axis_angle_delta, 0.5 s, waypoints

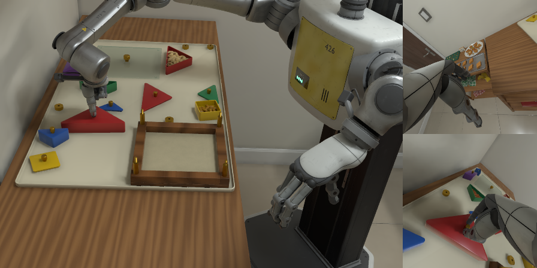R 673 -286 60, -1 0 -100, -31 -95 0, 5, tips 16 36 134, 17 64 135, 7 49 68, -11 47 60. L 472 423 234, 0 0 -100, -100 0 0, 104, tips 9 10 133, 25 -112 135, 6 -113 135, -11 -113 131. Base. Camera 943 894 810, -39 -72 -57, -90 43 6

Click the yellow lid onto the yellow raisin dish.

right position: 0.0 0.0 0.2; gripper: 1.6; thumb: -0.1 -0.7 0.0; index: -0.1 1.0 0.0; middle: -0.1 -0.1 0.9; ring: 0.0 -0.4 0.9
left position: 0.0 0.0 0.0; rotation: 0.99 -0.04 -0.13 0.1
base: 0.0 0.0 0.0
